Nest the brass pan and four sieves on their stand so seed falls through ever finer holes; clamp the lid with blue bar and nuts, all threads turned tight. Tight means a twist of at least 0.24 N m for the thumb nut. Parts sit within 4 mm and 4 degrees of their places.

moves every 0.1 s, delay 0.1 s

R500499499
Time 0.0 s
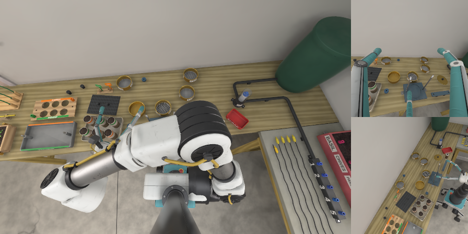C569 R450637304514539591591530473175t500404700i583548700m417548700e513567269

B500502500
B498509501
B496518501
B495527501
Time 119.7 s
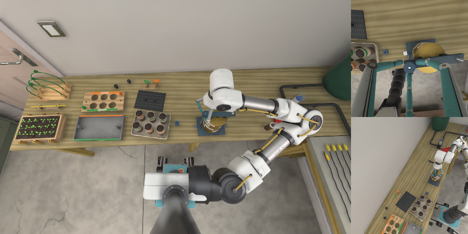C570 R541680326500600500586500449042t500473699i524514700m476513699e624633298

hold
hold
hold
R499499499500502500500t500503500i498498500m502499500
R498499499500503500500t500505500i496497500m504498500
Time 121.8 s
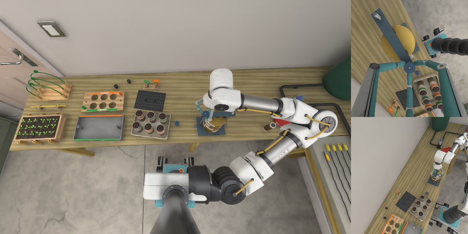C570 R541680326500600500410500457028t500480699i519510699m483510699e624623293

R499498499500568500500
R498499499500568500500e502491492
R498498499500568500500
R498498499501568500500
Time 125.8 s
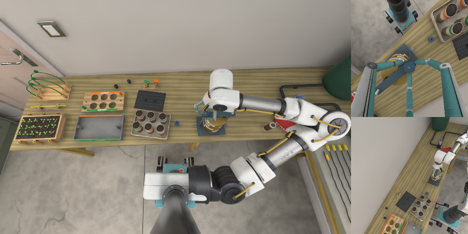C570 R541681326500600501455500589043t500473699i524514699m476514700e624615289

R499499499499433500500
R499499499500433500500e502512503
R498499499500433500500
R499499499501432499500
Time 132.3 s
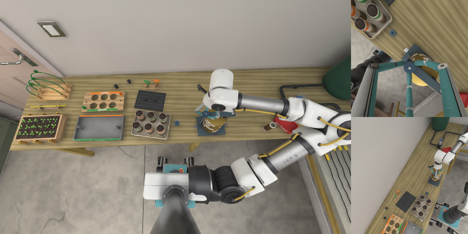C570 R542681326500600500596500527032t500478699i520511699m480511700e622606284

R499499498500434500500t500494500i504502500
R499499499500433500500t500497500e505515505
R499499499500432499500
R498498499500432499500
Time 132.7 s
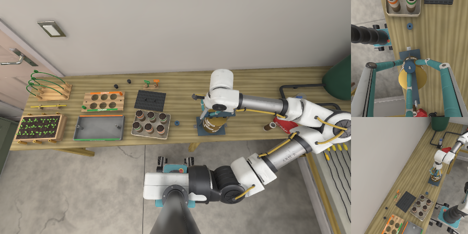C570 R542681326500600500552500585043t500472699i523513699m476514700e623610286

R498499499500432500500
R498499499500432500500e505515504
R499499499500432500500
R499499499500433500500
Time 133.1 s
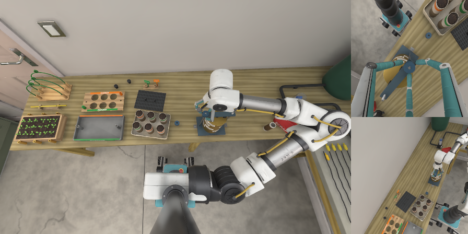C570 R541681326500600500474500596043t500472699i524514699m476514700e624615289

R499499499500433500500e504514503
R499499499500433499500
R499498499500432499500
R498499499500432499500e503513504
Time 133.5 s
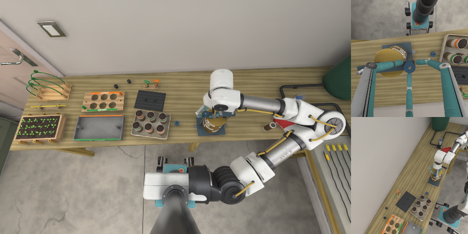C570 R541681326500600500412500548043t500472699i524514699m476514700e624619290

R498499499500432500500
R499499499500432500500
R499499498500432500500e503513502
R499499499500432500500
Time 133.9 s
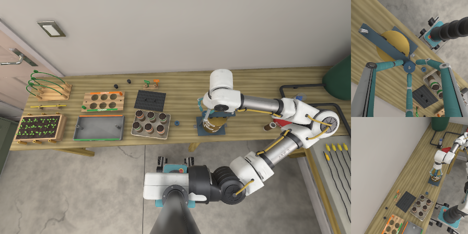C570 R541681326500600500405500469043t500472699i524514699m476514700e625623293

R498499499500433499500
R499499499500433499500e502512503
R499499499500436500500
R499499499500454500500
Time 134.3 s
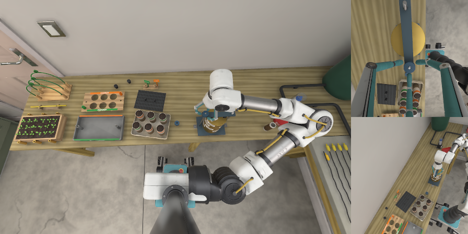C570 R541681326500600500456500410043t500472699i524514699m476514700e624627295

hold
hold
hold
hold
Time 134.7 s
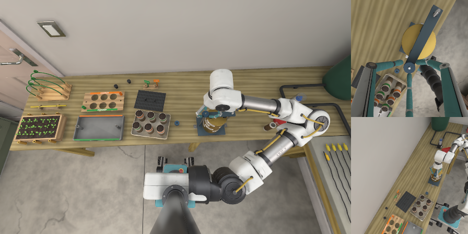C570 R541681326500600500495500400043t500472699i524514699m476514700e624629295

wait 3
R498499499
hold
hold
R499499499500501500500t500504501i496498501m505498500
R499499499500502500500t500509501
R499499499500504500500t500504500i496498500m505497500
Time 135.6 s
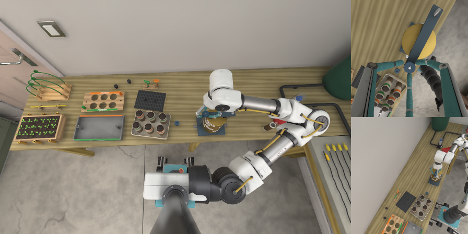C570 R541681326500600500495500400038t500475700i522513700m478513700e624629296

R499499499500508500500t500505500i495497500m504497500
R499499498500525500500t500505499i495497499m504497499
R499499498500543500500t500509497i490494496m510494496e503494493
R499499499500557500500t500512495i485492494m515491494
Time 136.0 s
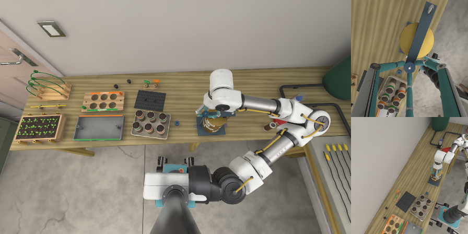C570 R541681326500600500477500403030t500479700i519510700m481511700e625628295

R499499499500562500500t500512496m514492495
R499499498500564500500t500512497m514492495e503490491
R498499498500565500500t500512497i484492495m514491495
R498498498500565500500
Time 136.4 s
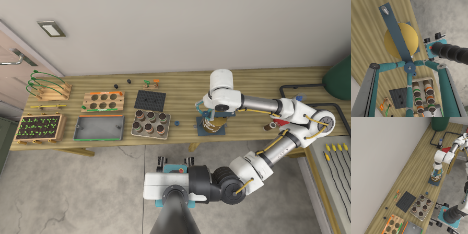C570 R541681326500600500418500443028t500480699i518510699m482511699e625625293

R498498498500564500500e502491492
R498498499500564500500t500515496i483491494m517491494
R498498499500564500500t500516495i481490493m519490493
R498499499500565500500t500516495i480489493m520489493e501490492
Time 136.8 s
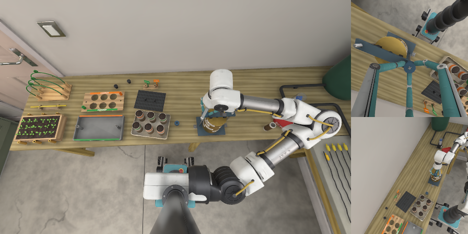C570 R541681326500600500401500516028t500480699i518510699m482510699e624621291

R498499499501565500500t500517494i480489492
R498498499501564500500
R498498499500564500500e501491492
R498498499500564500500
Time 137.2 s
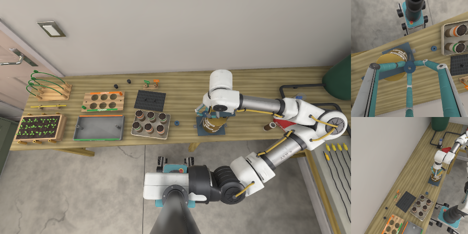C570 R541681326500600500440500580028t500481699i518510699m482510699e624617290

R498498499500565500500
R498499499501564500500e501491491
R498498499501564500500
R498498499500564500500
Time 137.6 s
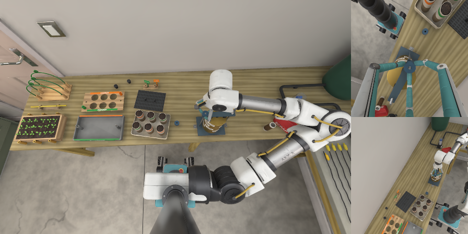C570 R541681326500600500513500599028t500481699i518510699m482510699e623613288

R498498500500561500500e501490491
R499498500500543500500
R498498500501523500500
hold
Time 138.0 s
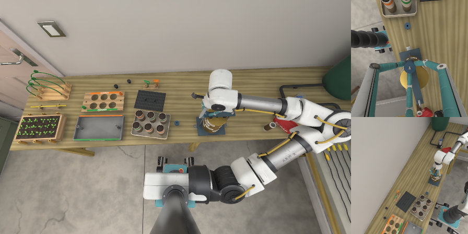C570 R541681326501600500569500572028t500481699i518510699m482510699e622609286

hold
hold
R499498500500498500500t500512497i485491495m516492495
R499498500500495500500t500504499i495497498m505497498
R499498500500493500500t500499500i501500500m499500500
